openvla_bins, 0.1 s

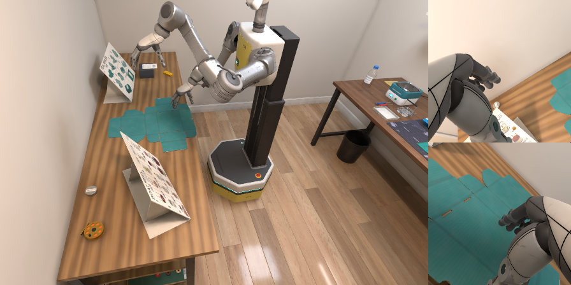R -196 -245 1566, -8 73 68, -90 23 -36, 104, tips 9 -10 133, 25 112 135, 7 113 135, -11 113 131. L -282 -342 1065, -6 72 69, 97 -13 22, 104, tips 9 10 133, 25 -112 135, 7 -113 135, -11 -113 131. Base. Camera 1022, 6 -72 -69

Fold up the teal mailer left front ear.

128 128 128 128 128 128 255 128 128 128 128 128 128 128 128 128 128 128 128 128 128 128 128 128 128 236 128 128 128 126 128 128 127 145 123 127 143 128 128 128 128
